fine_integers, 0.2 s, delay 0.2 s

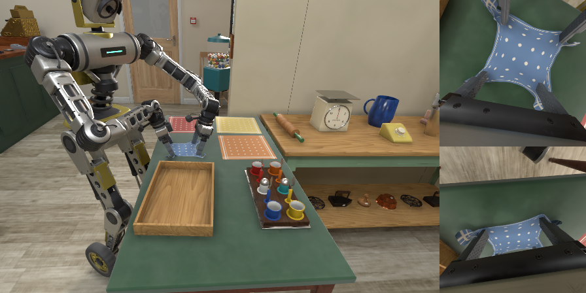R 284 87 16, 27 23 -93, -66 75 0, 108. L 382 151 15, -23 -21 -95, -68 73 0, 105. Base. Camera 909 -699 543, -38 80 -46, 89 45 4
28417,8656,1552,-9791,26173,1793,10774,38221,15120,1535,10422,-26412,1685,10473,0,0,0

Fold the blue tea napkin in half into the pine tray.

28235,7111,-822,-9957,26621,1591,10860,38146,15821,-561,10444,-26514,1607,10607,-17,36,8
